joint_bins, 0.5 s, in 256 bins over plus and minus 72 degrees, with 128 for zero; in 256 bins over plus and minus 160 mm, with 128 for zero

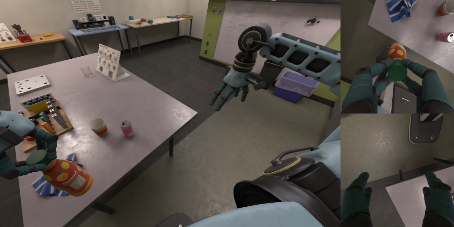R joints 12 103 4 112 -72 100 113, 373 -414 1115, 0 0 -100, 0 100 0, 112, tips 19 -66 131, 19 66 131, -19 66 131, -19 -66 131. L joints 109 55 -81 118 -68 106 26, 375 186 1147, -1 0 -100, 74 -67 -1, 16, tips 19 16 130, 19 -16 130, -19 -12 130, -19 12 130. Torso joints 722. Base. Camera 126 -36 1425, 64 -31 -70, -43 -90 0

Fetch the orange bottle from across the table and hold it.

128 128 128 128 128 128 128 255 128 128 128 128 128 128 128 128 128 128 128 128 128 128 128 128 128 128 128 1 128 128 128 128 128 128 128 128 128 128 128 128 128 127 158 127
